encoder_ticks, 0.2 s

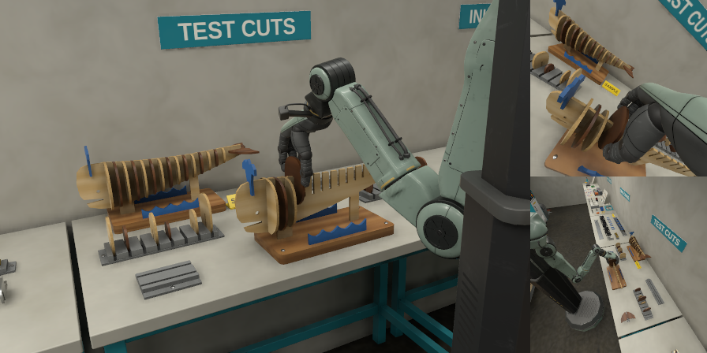R joints -43 4 133 -15 -99 15, 441 292 983, 6 2 -100, 93 35 6, 71, tips 20 12 149, 27 112 149, 6 91 149, -16 97 146. Torso joints 669. Base. Camera -574 341 1307, 95 2 -31, 1 -100 -5
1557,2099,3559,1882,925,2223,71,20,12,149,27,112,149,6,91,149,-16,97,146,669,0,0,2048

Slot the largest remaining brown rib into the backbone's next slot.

1557,2062,3523,1884,993,2240,56,23,37,146,26,88,149,6,91,149,-16,97,146,669,0,0,2048
